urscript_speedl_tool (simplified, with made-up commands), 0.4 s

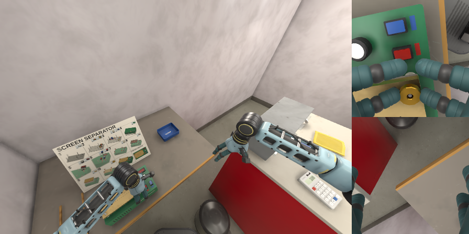R 257 521 283, 0 100 0, -100 0 0, 112, tips 19 -66 131, 19 66 131, -19 66 131, -19 -66 131. L -173 682 185, 8 100 4, 42 0 -91, 7, tips 19 12 107, 19 -11 106, -19 -17 109, -19 17 109. Base. Head 0 43. Camera 776, 0 68 73, 100 0 0

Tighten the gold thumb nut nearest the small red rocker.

right: speedl(in_tool([0.000, 0.001, 0.000, 0.00, 0.00, 0.00]), a=5)
right: rq_move(0)
right: set_thumb([0.000, 0.000, 0.000])
right: set_index([0.000, 0.000, 0.000])
right: set_middle([0.000, 0.000, 0.000])
right: set_ring([0.000, 0.000, 0.000])
left: speedl(in_tool([-0.015, 0.035, -0.003, -0.17, 0.00, 1.87]), a=5)
left: rq_move(239)
left: set_thumb([0.000, 0.000, 0.000])
left: set_index([0.000, 0.000, 0.000])
left: set_middle([0.000, 0.000, 0.000])
left: set_ring([0.000, 0.000, 0.000])
set_base([0.000, 0.000, 0.000])
set_head([0.00, 0.00])
